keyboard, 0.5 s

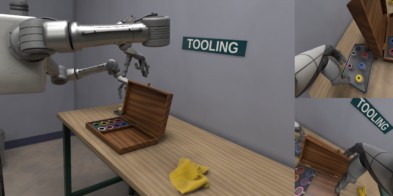R -53 201 1208, 0 100 0, 87 0 49, 104, tips 9 -10 133, 26 112 135, 7 113 135, -10 44 71. L -120 416 1544, -3 100 -6, -100 -3 6, 49, tips 13 -18 134, 26 -83 135, 7 -84 135, -11 -44 71. Base. Camera 534, 2 26 97, 100 -7 0

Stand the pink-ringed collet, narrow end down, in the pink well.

L> d30 f42 s5 i2 e4 l1
